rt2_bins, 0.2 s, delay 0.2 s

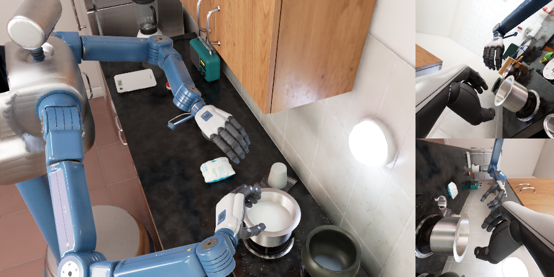R 561 -713 341, 82 13 -56, 0 97 24, 60, tips 21 26 177, 30 106 178, 6 107 178, -18 108 173, -39 110 155. L 601 -458 343, 44 -55 -71, 5 80 -60, 59, tips 21 -26 177, 30 -107 178, 5 -107 178, -18 -107 173, -39 -111 155. Camera 182 -1382 1406, 24 68 -70, 93 -36 -3

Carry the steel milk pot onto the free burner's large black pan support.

0 117 136 132 128 128 128 142 128 128 128 128 128 128 128 128 128 128 128 128 128 128 128 119 140 132 128 128 128 143 128 128 128 128 128 128 128 128 128 128 128 128 128 128 128
